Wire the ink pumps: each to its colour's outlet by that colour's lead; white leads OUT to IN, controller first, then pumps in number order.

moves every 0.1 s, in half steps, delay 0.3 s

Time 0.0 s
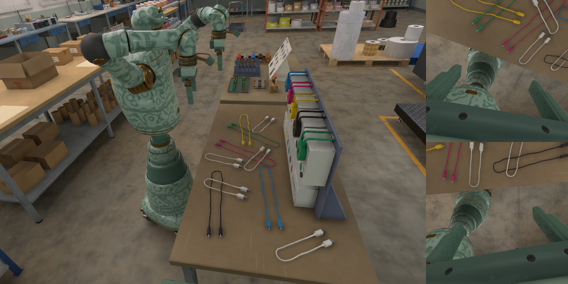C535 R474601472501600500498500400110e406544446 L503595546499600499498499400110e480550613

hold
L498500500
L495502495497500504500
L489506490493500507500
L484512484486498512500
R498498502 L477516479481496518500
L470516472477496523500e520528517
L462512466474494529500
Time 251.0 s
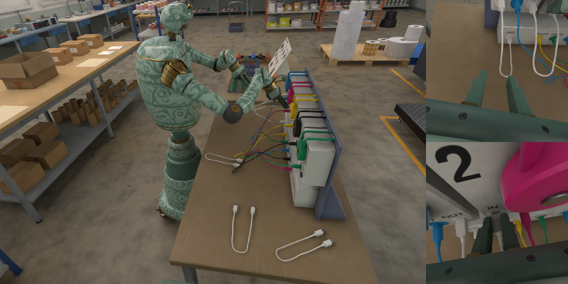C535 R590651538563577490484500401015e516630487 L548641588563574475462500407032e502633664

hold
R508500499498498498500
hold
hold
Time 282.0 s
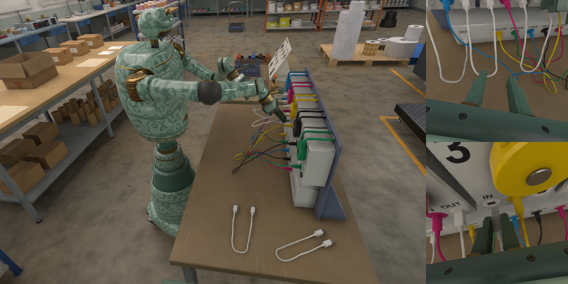C535 R579650503565575489483500401015e492591460 L542641552559574468451501413032e496645625

R505502507500498502500
R507502507
R510500503500498502500
R508500499
R508498497
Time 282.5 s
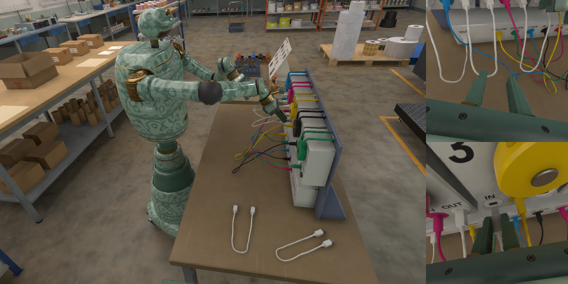C535 R580651504565576490484500401015e492592461 L542641552559574468451501413032e496645625

R508498497
R510498499
R510500499
R510498499
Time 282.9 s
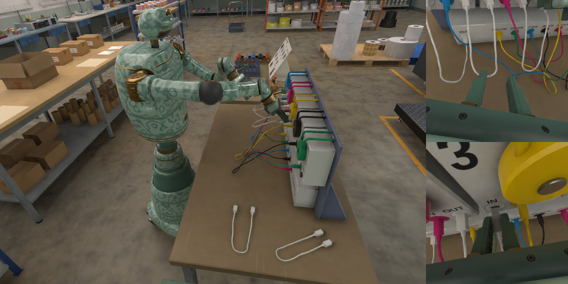C535 R582651504564576490485500401015e493592463 L542641552559574468451501413032e496645625

R512498498
R516498498
R516498498
R519498497
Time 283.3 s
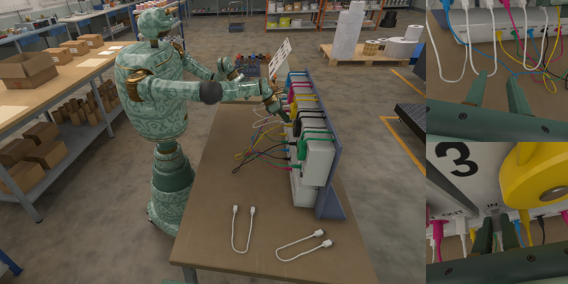C535 R583651504563577490485500401015e493593464 L542641551559574468451501413032e496645624

R523498497
R527498496
R529498496
R533498495
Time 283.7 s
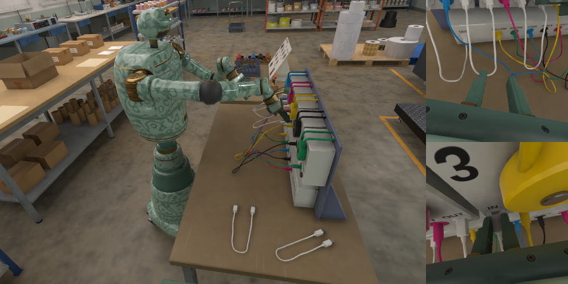C535 R584651503563577490485500401015e493594466 L542641551559574468451501413032e496645624

R533498495
hold
hold
hold
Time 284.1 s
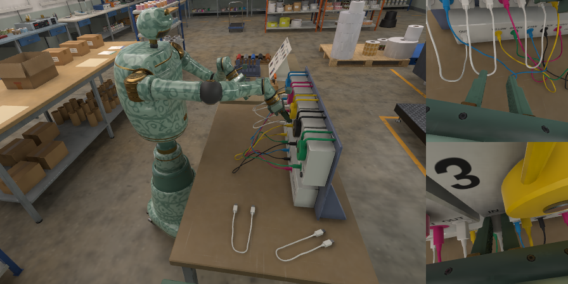C535 R585651503562578490485500401015e494594467 L541641551559574468451501413032e496645624

R512498498499500496517e502494500
R500498498500500498500e499486492 L508504503
R495498495 L509504509
R488492496500500500500 L507504519500498500500
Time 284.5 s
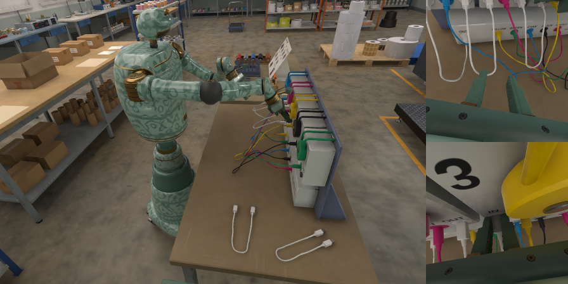C535 R585651503562578490485500401017e494594467 L541641551559574468451501413032e496645625

R475476503 L515512549500492500500
R460462509 L525522580498488500500
R440458514 L528530605498486502500
R417462513500498500500 L522534614500484502500
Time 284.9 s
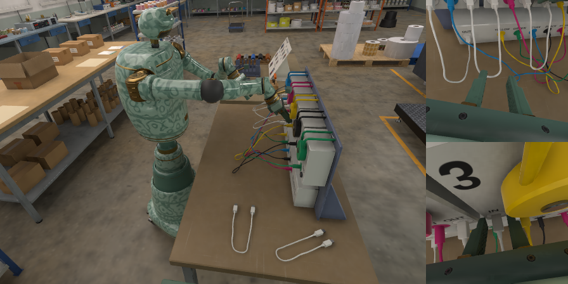C535 R584650503562578490484500401032e494592466 L544642555559574468452501412032e495645626

R400472504500490500500 L512532619500484500500e437498588
R392488491500478500500 L497532619500484500500e427494589
R393508471500462500500 L482530617500484500500e418482592
R393524455500450500500 L469530617502484500500e412468593
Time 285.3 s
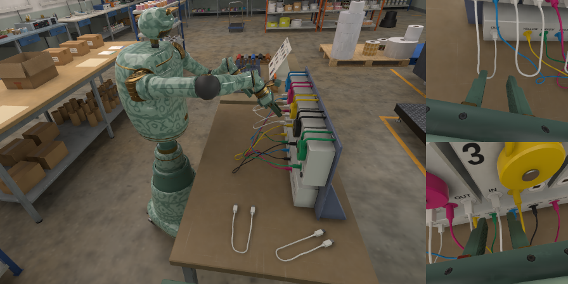C535 R570641505563577491486500401032e490585458 L549649576561574474461499408032e487645642

R397534443500442500500 L458530615502486500500e402456591
R400538437500438502500 L450528614500486500500e393442588
R410536437502436502500 L443524605500486500500e389442571
R420534438502438500500 L440522595500488500500e382478536
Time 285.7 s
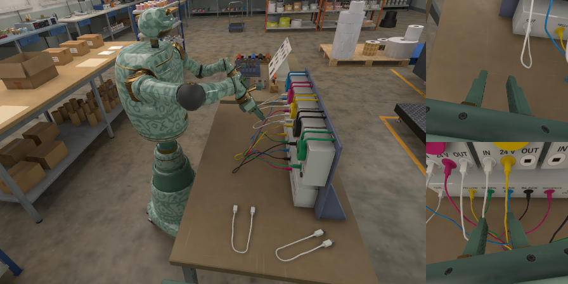C535 R548643499564576509515499401032e477584437 L545655600564574480471500404032e470641661

R434534436502442500500 L446522585502490500500e386506508
R448530438502446500500 L451522576502490502500e396514495
R461528436502446498500e435534477 L459518563500490502500
R465530431502444500500e454544485 L470512544
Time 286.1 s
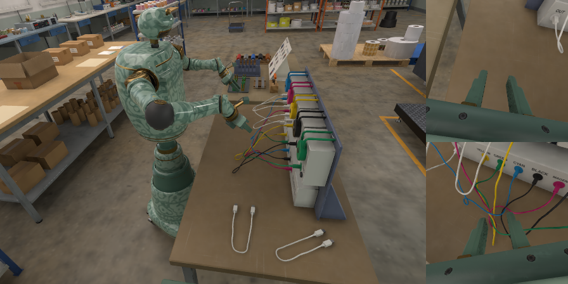C535 R531651485554576536556500417032e453590418 L533660621566574485478499402032e446632676

R468532425502440500500 L482506526502496500500
R476530426502440498500 L492504511
R483526433502444498500
R488518454502460500500
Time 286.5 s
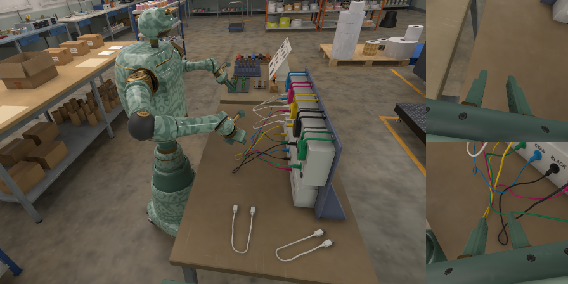C535 R523657471536576555583500445032e439596412 L526662632566574488483499402032e428634674

R493508475502478500500 L500500502500498500500
hold
R498500498
hold
